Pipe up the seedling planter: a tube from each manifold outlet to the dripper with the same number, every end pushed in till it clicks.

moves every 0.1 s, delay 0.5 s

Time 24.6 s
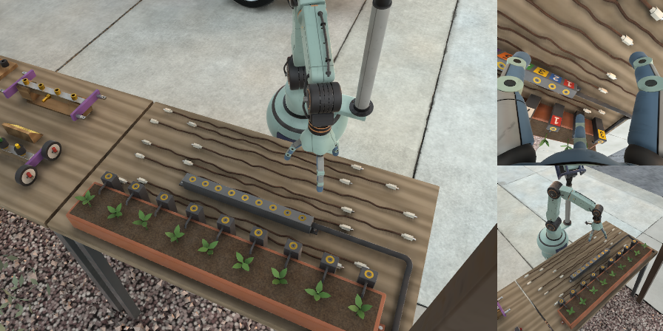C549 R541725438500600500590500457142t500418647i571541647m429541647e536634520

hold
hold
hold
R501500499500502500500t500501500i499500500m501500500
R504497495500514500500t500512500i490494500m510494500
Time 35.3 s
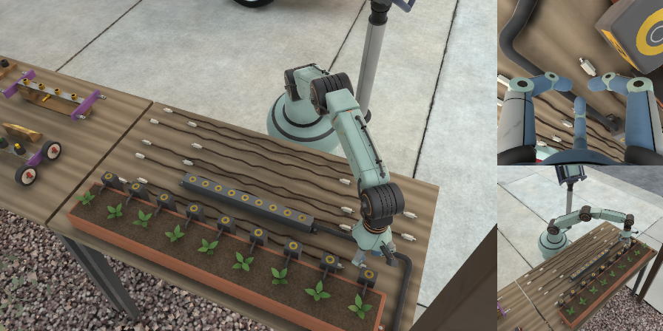C549 R572751381505600501402505519026t500479633i518511633m482511633e552683466

R499522495501501501500
R500522498
R500520499
R499514500
R500510500
hold
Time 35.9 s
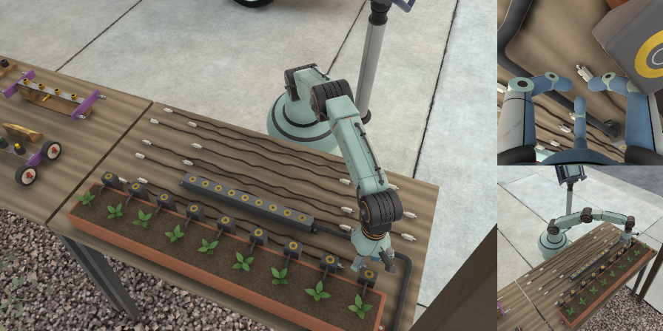C549 R571755379505600502402504519026t500479633i518511633m482511633e552687463

hold
R501504500t500505500i497498501m504498500
hold
R501504500t500505500i497498501
R501503500t500499500i502501501m504498500
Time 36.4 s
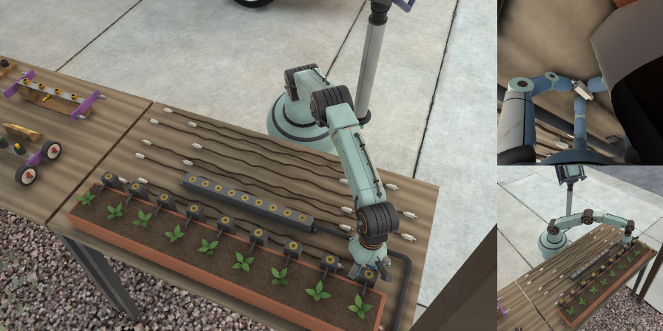C549 R571764378504600502402504520026t500479633i518510632m482511632e552690462

R501498500t500500499i499499500m501499499
R501490500t500502498i497497498m503498498
R500479500t500505497i494496496m505497496
R501471502500499500500t500504498
R507468510500496500500i494496497
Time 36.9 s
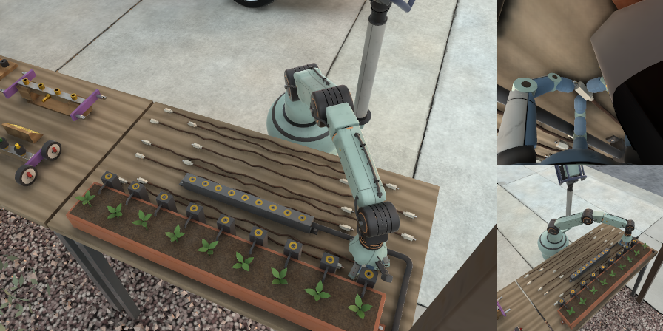C549 R571764378504600501402504520020t500483633i516510632m485509632e552690462

R513469519500492500500m503499499
R519480529500489500500t500502499m503500499
R523492535501487500500
R525499538501486500500
R525500539500486500500
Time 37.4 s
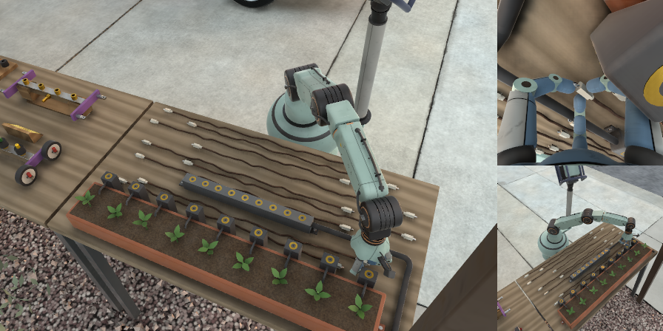C549 R571756378504600502402504520016t500485631i515509631m488506630e552689462

R525500539500486500500
R525501538501486499500
R525504537501486499500
R523507535501487500500
R517516526501488500500
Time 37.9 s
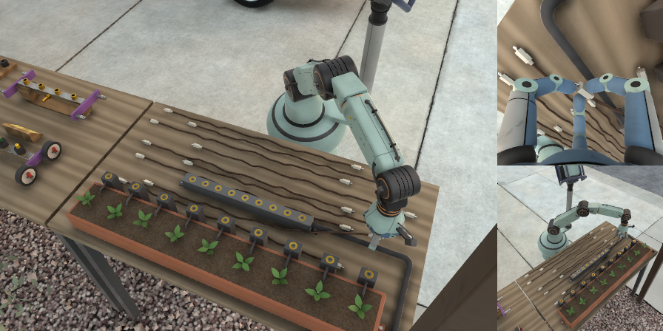C549 R583747394503600503400503499015t500485631i515509632m488506631e554673474

R510526516501489500500
R505528507500491500500i494496496m503501499
R502524502500495499500
R500518500500497499500
R499511500
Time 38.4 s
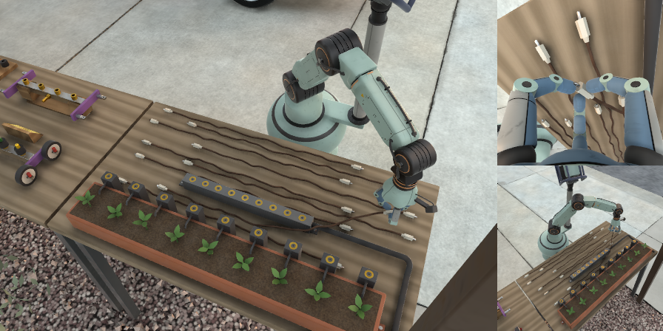C549 R597749414503600503404503473015t500485631i515509632m488506630e557662486

R500505500
Rt500504499i494496497m504499498
hold
hold
Ri493496497m505498498
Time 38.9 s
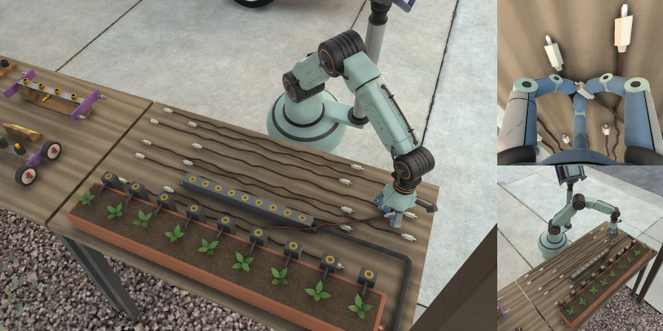C549 R600762418503600504409504459015t500485631i515509632m488506630e559664484

hold
Rt500499499i497498498m501501499
Rt500492500i504502499m494506501
Rt500488502i508505501m489508502
Rt500487503i509505501m488508502
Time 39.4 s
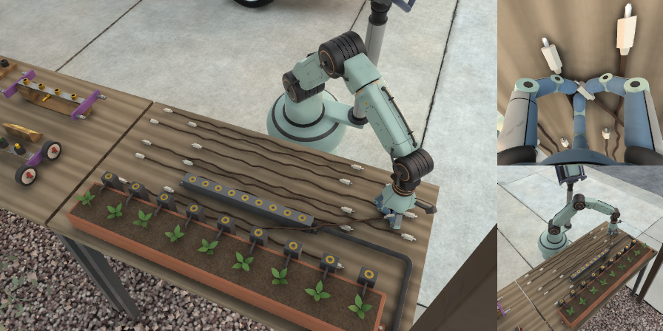C549 R600763418503600504409504459014t500486632i515509632m488506630e559664484

Rt500490501m492505501
Rt500493500i503502500
hold
Rt500498500
Rt500500499
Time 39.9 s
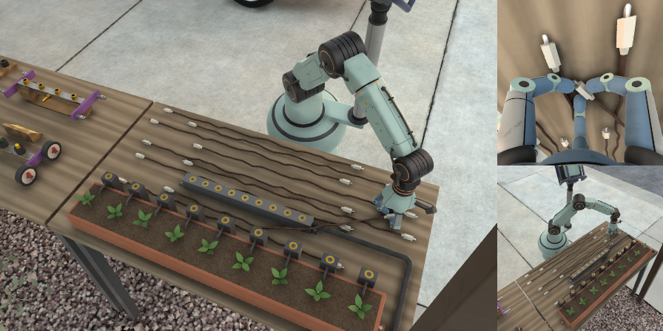C549 R600763418503600504409504459023t500480632i517510631m484509631e559664484

Rt500501500
Rt500502500
Rt500502500
Rt500503500
hold
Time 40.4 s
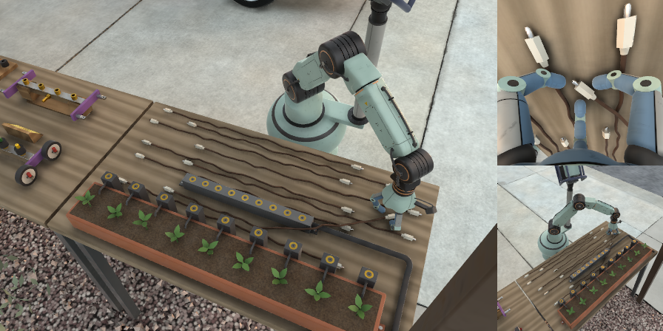C549 R600763418503600504409504459041t500469633i524514632m476514633e559664484

R500499500t500502500
R500498500t500502500
R500493500
R499488500501501499500t500500501
R498486500502503495500t500499500
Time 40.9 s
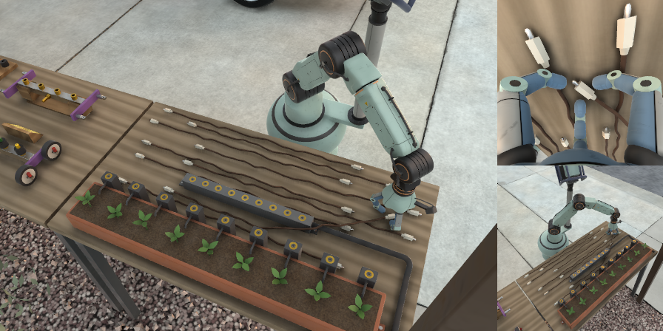C549 R600763418503600504409504459040t500471632i524514632m476514633e559664484

R496487499504506490500
R493490498505508487500
R492493498505508486500
R492495498505508485500
R491496497505509485500
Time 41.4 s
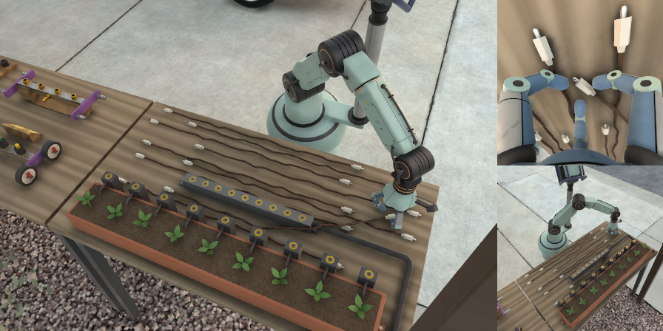C549 R600760418503600504409505460038t500474633i524514632m476514633e558663485

R490497497504509485500
R490498498503508485500
R490497498503509484500
R491497498502508486500
R495499499501504492500
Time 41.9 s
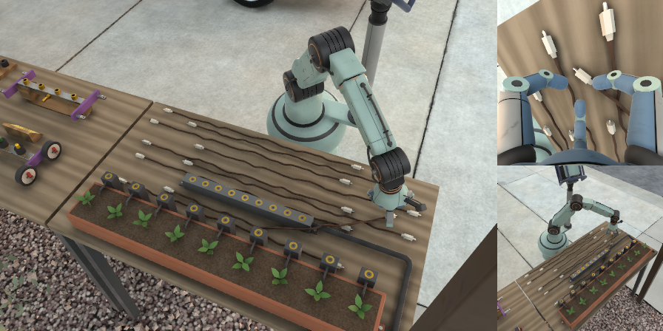C549 R597755418528596509408529473039t500473633i524514632m476514633e550661486

R498500499
hold
hold
R502504500500498500500t500505500i496498500m504497500
R505507500500496500500
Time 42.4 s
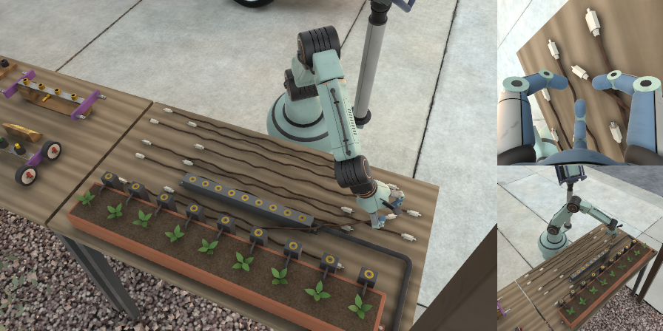C549 R593753416555583507417555490039t500473633i524514632m476514633e542660487

R506508500500496500500i496498500m504497500
R505508500500495500500t500503500i496497500m504498500
R505508499500495500500t500503500i496497500m504498500
R506508499500495500500i497498500
R506508500500495500500t500501499i497498498m504498498
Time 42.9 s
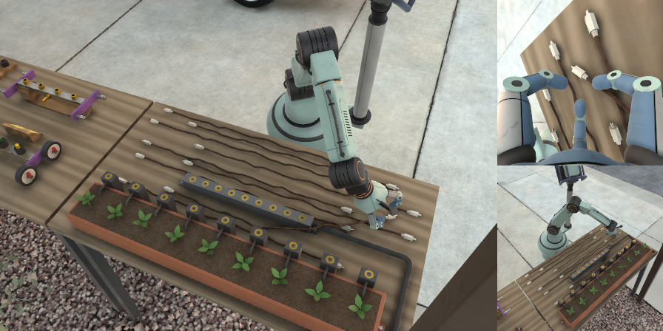C549 R592753416557582507419557490038t500474632i523514632m477514633e542660486

R506507500500496500500t500508495i488493492m512493492
R505507501500498500500t500502498i495497497m505497497
R504508501t500507497i490495495m509495495
R502508501t500497503i507504505m493504505
R501507501t500497503
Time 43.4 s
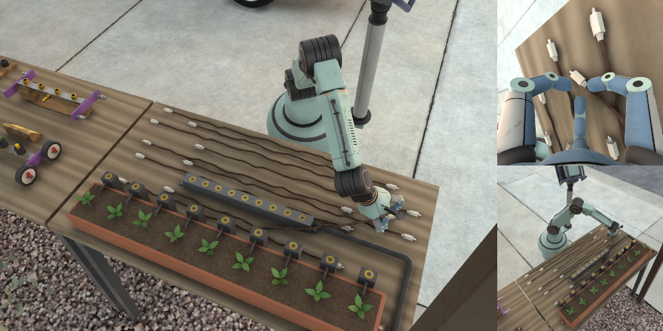C549 R595758416556582513420557482024t500480633i517510632m483510633e544664482

R501506501i510507507m490507507
R501505500500499500500i510508508m495504503
Ri508507505
Ri507507504m496504502
Ri507507504m496504503
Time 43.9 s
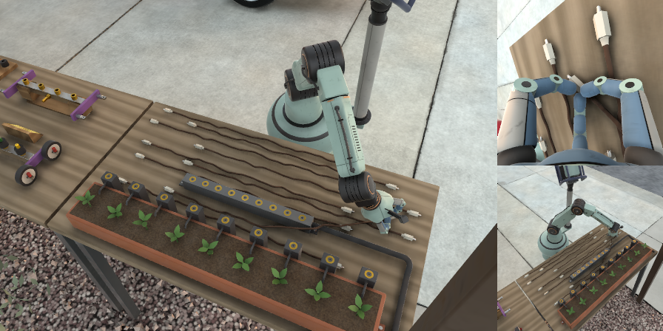C549 R598762416555582515421557479007t500486630i508504627m491504627e545666480

Rm496504503
Rt500504500i501503503m500502502
Rt500505500i497500501m503499501
R500504500t500505500i496499500m504499500
Rt500499500i495499500m505499500
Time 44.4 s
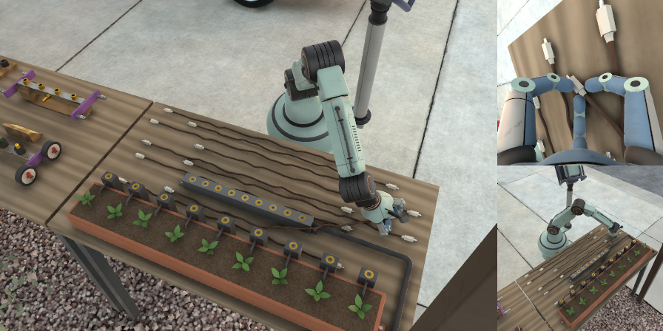C549 R598762416555582515421557478020t500481632i516508632m485508631e545666479

R501503501t500499500i494498500m505498500
R501501501i495498500m500501500
R501498500t500501500i498500499m502500499
R501493500t500504498i495498496m505498496
R500488500t500505498m506497496
